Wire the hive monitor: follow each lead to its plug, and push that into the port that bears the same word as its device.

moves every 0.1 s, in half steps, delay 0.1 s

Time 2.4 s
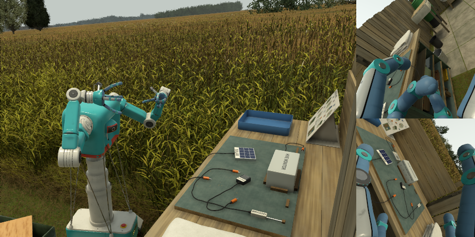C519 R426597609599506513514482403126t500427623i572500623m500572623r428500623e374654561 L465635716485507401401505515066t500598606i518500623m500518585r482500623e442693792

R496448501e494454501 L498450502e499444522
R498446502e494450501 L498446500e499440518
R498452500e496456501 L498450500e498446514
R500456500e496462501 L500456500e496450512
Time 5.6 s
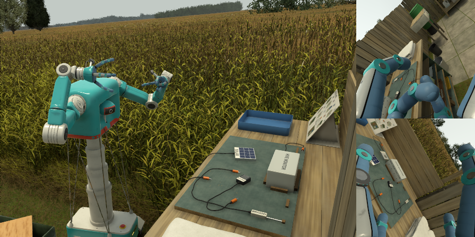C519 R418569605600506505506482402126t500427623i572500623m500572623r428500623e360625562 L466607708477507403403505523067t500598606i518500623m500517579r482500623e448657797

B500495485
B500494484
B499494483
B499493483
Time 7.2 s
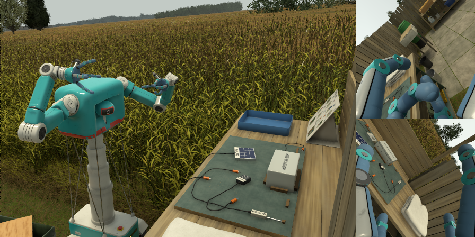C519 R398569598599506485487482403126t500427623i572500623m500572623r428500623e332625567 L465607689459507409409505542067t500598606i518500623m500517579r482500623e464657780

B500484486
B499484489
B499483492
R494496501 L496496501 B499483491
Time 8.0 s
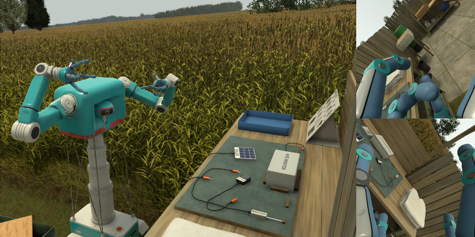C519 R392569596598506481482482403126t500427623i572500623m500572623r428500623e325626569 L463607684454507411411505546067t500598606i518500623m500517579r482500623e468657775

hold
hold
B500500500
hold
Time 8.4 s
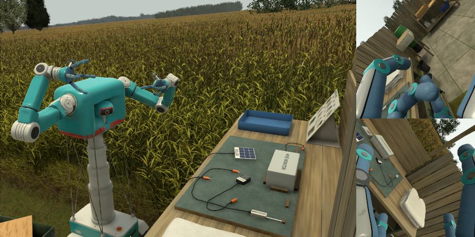C519 R392569597598506480482482403126t500427623i572500623m500572623r428500623e325626569 L463607685454507411411505546067t500598606i518500623m500517579r482500623e468657775

hold
hold
hold
hold
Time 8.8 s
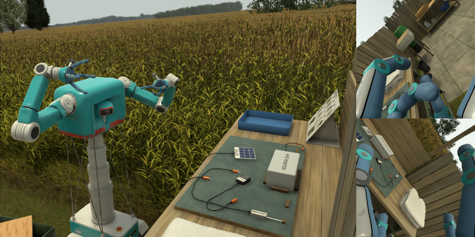C519 R392569597598506480482482403126t500427623i572500623m500572623r428500623e325626569 L463607685454507411411505546067t500598606i518500623m500517579r482500623e468657775

hold
hold
hold
hold
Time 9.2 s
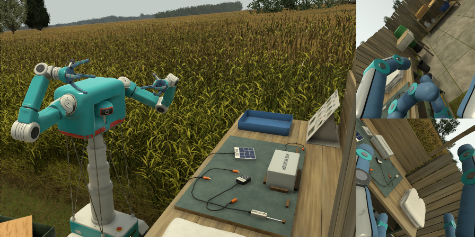C519 R392569597598506480482482403126t500427623i572500623m500572623r428500623e325626569 L463607685454507411411505546067t500598606i518500623m500517579r482500623e468657775

hold
hold
hold
hold
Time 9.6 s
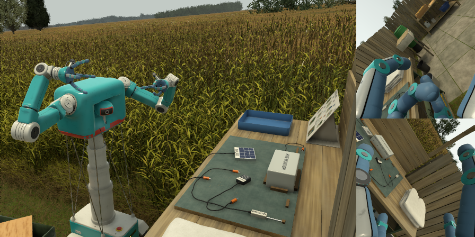C519 R392569597598506480482482403126t500427623i572500623m500572623r428500623e325626569 L463607684454507411411505546067t500598606i518500623m500517579r482500623e468657775

hold
B501500499
B508500494
B519500486
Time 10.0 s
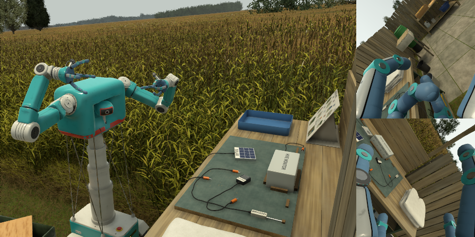C519 R391569596598506480482482403126t500427623i572500623m500572623r428500623e325626569 L463606684454507411412505546067t500598606i518500623m500517579r482500623e468657775

B531499479
B542500472
R502498498 B552499465
R500498500 B559498459
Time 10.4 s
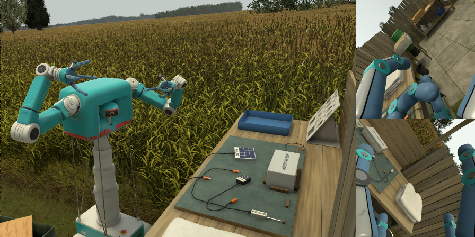C519 R395569588596506472474481405126t500427623i572500623m500572623r428500623e327626566 L474606669447507415415505553067t500598606i518500623m500517579r482500623e483657762

L501500494 B562497455
L498498498 B564497455
B563496460
B558495466
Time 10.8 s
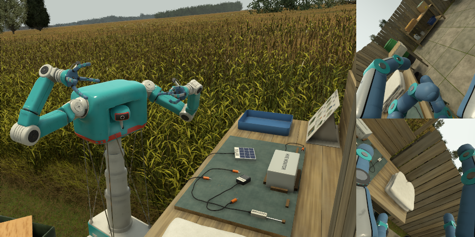C519 R401569569590506456458482411126t500427623i572500623m500572623r428500623e329626559 L492607636433507426426505567067t500598606i518500623m500517579r482500623e520657722

B551494473
B542493486
R497496504 L497496506 B531492499
B518492509
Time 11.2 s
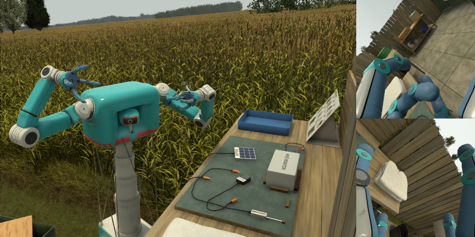C519 R402569558584507447449482416126t500427623i572500623m500572623r428500623e329626557 L500607615426507434434505575067t500598606i518500623m500517579r482500623e534657701

B509491518
B512492517
B523493516
B535494526
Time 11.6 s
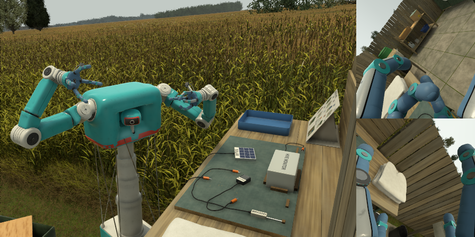C519 R405568556585506448449481416126t500427623i572500623m500572623r428500623e333625553 L502606614426507433433506574067t500598606i518500623m500517579r482500623e538657697

B546495538
R506498499 B555497549
B560500555
L502498502 B564502553
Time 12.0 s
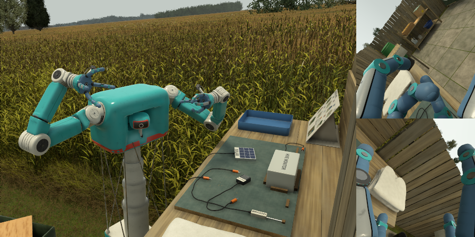C519 R430569538588506453455482413126t500427623i572500623m500572623r428500623e359625530 L523606602431507428428505569067t500598606i518500623m500517579r482500623e554657687

B566503548
B564503544
B558505537
B550505529
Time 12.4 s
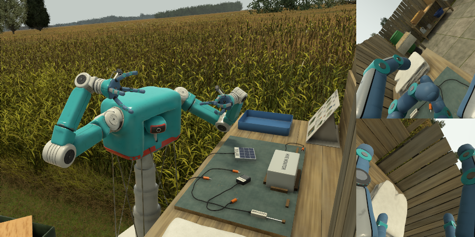C519 R461569522592507462464482408126t500427623i572500623m500572623r428500623e385625511 L547607595438507422422505562067t500598606i518500623m500517579r482500623e567657684

L495496503 B541506517
R493496503 B530507505
B517508496
hold
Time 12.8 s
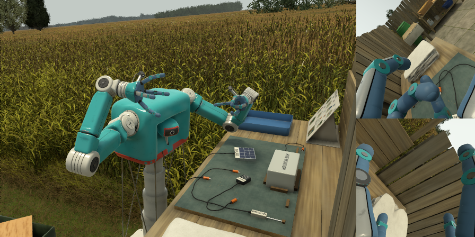C519 R483569513595507470471482406126t500427623i572500623m500572623r428500623e412625494 L564607593445507417417505556067t500598606i518500623m500517579r482500623e577657683

hold
L496496501
hold
R502500498
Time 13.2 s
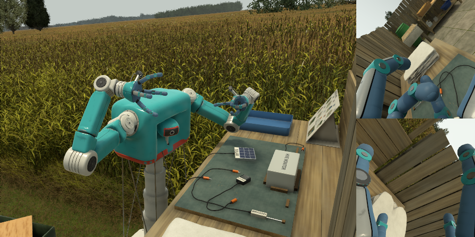C519 R480569513595506468470481407126t500427623i572500623m500572623r428500623e411625495 L563607591443507418418505557067t500598606i518500623m500517579r482500623e579657680

hold
hold
hold
hold
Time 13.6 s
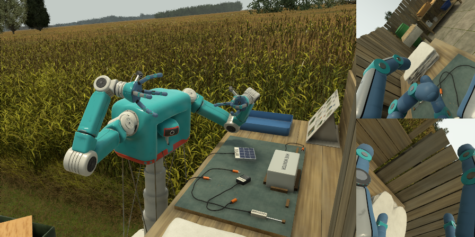C519 R480569513594506468469482407126t500427623i572500623m500572623r428500623e411626495 L563607591443507418418505557067t500598606i518500623m500517579r482500623e579657680

hold
L492504499509496505500 B500500500
L484514496519492511500
L477526493534484519500
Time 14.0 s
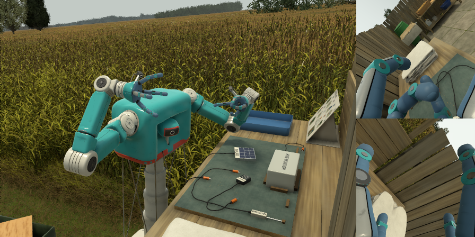C519 R480569513594506468469482407126t500427623i572500623m500572623r428500623e411626495 L562608591444509417417500556067t500598606i518500623m500517579r482500623e580657681

L469534492547476527500
L465536491554470534500
L467538487553464536500
L467538487551460536500e516460502
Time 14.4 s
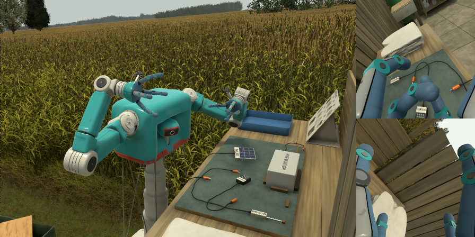C519 R480569513594506468469482407126t500427623i572500623m500572623r428500623e411626495 L555617588459530414412462529067t500598606i518500623m500517579r482500623e583649687

L467538489549456537500
L469536490545454537500
L471536490544450535500
L471536490542446534500
